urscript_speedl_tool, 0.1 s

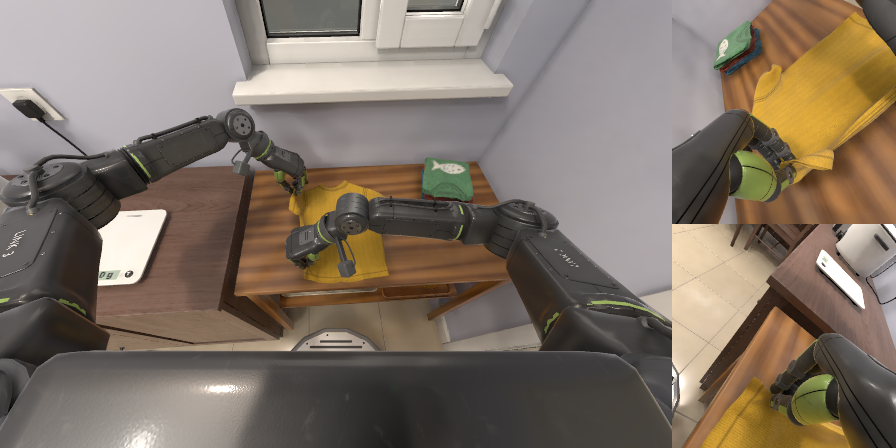R -80 553 231, -5 100 0, -100 -5 -8, 0, tips 15 38 125, 21 50 126, 4 49 126, -13 47 121, -27 49 109. L -124 505 436, -7 100 0, -99 -7 -8, 0, tips 16 -44 123, 21 -58 125, 4 -55 124, -12 -51 122, -27 -54 109. Base. Head 0 57. Camera 597, 0 84 54, 100 0 0

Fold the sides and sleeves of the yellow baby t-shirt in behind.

speedl(in_tool([-0.001, -0.023, -0.011, -0.16, -0.01, 0.00]), a=5) # right
rq_move(255) # right
set_thumb([0.000, 0.000, 0.000]) # right
set_index([0.000, 0.000, 0.000]) # right
set_middle([0.000, 0.000, 0.000]) # right
set_ring([0.000, 0.000, 0.000]) # right
set_little([0.000, 0.000, 0.000]) # right
speedl(in_tool([0.002, -0.077, -0.035, -0.13, 0.00, 0.00]), a=5) # left
rq_move(255) # left
set_thumb([0.000, 0.000, 0.000]) # left
set_index([0.000, 0.000, 0.000]) # left
set_middle([0.000, 0.000, 0.000]) # left
set_ring([0.000, 0.000, 0.000]) # left
set_little([0.000, 0.000, 0.000]) # left
set_base([0.000, 0.000, 0.00])
set_head([0.00, 0.00])
